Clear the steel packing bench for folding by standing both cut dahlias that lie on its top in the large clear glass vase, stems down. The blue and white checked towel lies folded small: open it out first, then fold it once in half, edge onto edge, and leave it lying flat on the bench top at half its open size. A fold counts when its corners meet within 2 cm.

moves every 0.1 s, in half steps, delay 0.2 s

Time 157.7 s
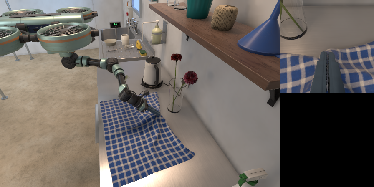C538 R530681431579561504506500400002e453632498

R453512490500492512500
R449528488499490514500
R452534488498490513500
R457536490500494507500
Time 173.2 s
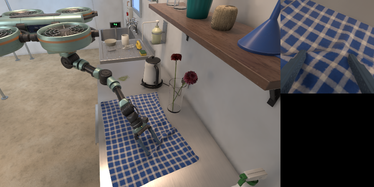C538 R520693379557564449433500425079e444641475

R483456567520510519500
R482472577525512523489
R481478580527514524500
R481480580527514524494
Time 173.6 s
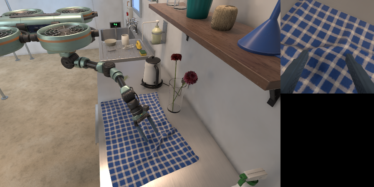C538 R517681391548575455430502429064e449633484

R479480581527512524500
R480478583527512524494
R480476583527512524500
R481478580525512523496
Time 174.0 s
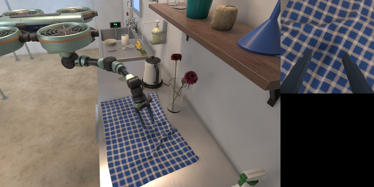C538 R512677408530590468423503436052e451626491

R483482572524512521500
R487484558519510517500
R490490531510504510500
hold
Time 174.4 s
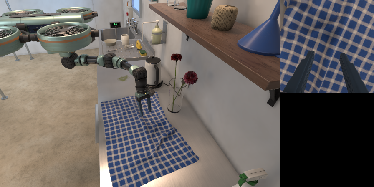C538 R509672425513598483417501444048e451621492

R500500500
hold
R500502504502502499497
R502504531508510498500
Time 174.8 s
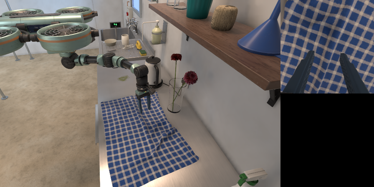C538 R508671427509598485417500445048e451619491

R504506564514518497500
R507508588519522496500
R505510598520526495496
R505510601521528497500
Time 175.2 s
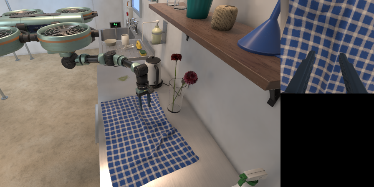C538 R509672437511599492412506453045e452619496

R506510603523528496500
R507510602523528496500
R509510601524528498495
R515512595523528500500
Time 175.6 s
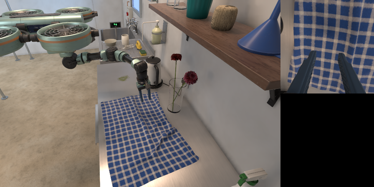C538 R510674459514599506405515474041e453618511

R521514589524526502500
R528516585524526505500
R534516580525524507497
R541518571527524510500
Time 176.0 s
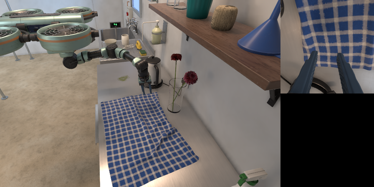C538 R514677480516597520401517498036e452617521

R546520564525522511500
R549520562525522511500
R545522559525522511500
R535534545519516510500
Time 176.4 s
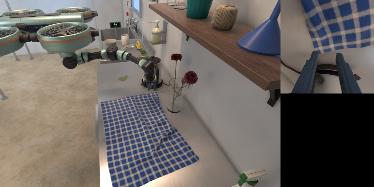C538 R523681496513593535402507517033e453619518

R522544527512510505497
R511532512505506501497
hold
R500500500
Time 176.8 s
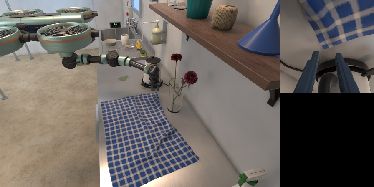C538 R529689504512588545404498528030e454625507

hold
hold
hold
R505520501500500500503
R510538501
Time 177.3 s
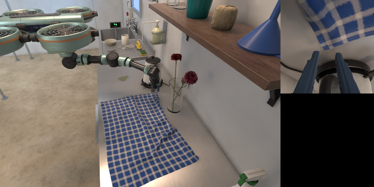C538 R529689504512588545404499528030e454626507

R507538500
R503526501
R500514500
hold
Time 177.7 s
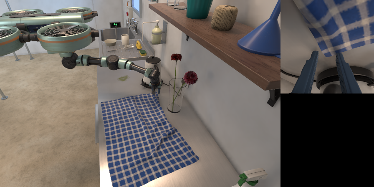C538 R531695505512588545404498528033e453630503

hold
R497504499500500500490
R494504501500500500483
R492504502
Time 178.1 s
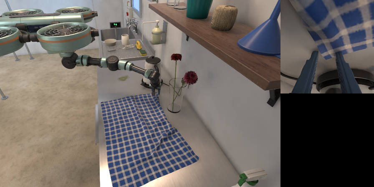C538 R531697505512588545404499528033e453631503

R490504503500500500490
R490504503500500500490
R492504502498500501490
R492504502498500501490
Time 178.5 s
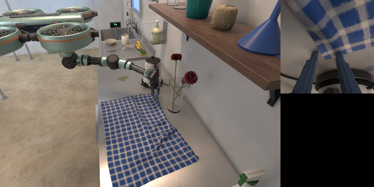C538 R529697505513588546404499529029e454630507

R492504502500500500490
R495504503500500500494
R498504501498500501495
hold
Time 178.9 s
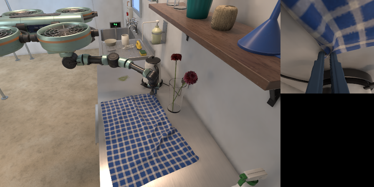C538 R528697505513588546404499529009e454629511

hold
hold
R490480490496488498500
R479456480494476497500
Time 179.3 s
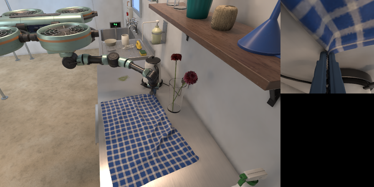C538 R527697506512588545404499529003e454629511

R472440475493470495500
R466436469492468493500
R462440469492466493500
R458446467490464494500
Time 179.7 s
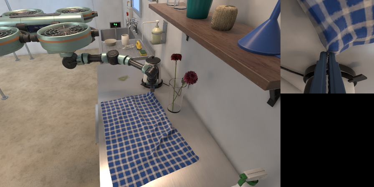C538 R523687501508590543401503512003e453624512

R454450464490464494500
R450452462492466493500
R447456459493466495500e492466514
R444460458491464496500e491460512
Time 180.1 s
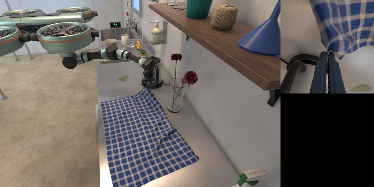C538 R513675493502593537401508485003e453617515

R441468458490464494500e488458516
R438474457490464494500e490466515
R440480456490464494500e493480516
R442488455490464494500
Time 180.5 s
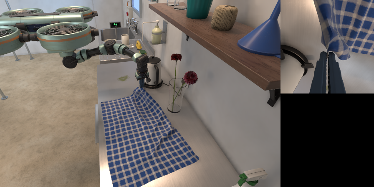C538 R500667484498595531409511459003e451609519

R442498455490464494500
R442506450491466496500
R443516449491466496500
R443524449490464494500
